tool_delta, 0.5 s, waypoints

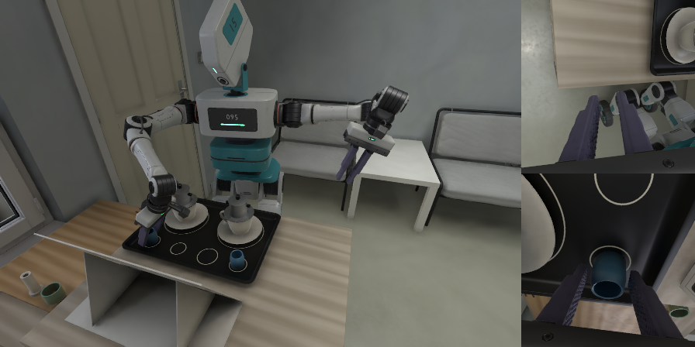R -397 628 669, -43 89 17, -36 1 -93, 56. L 253 433 705, -33 94 6, -93 -34 16, 24. Base. Camera 1438, -1 50 86, 100 3 0

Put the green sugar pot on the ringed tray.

R456505445497498494500 L500500500 B500500500
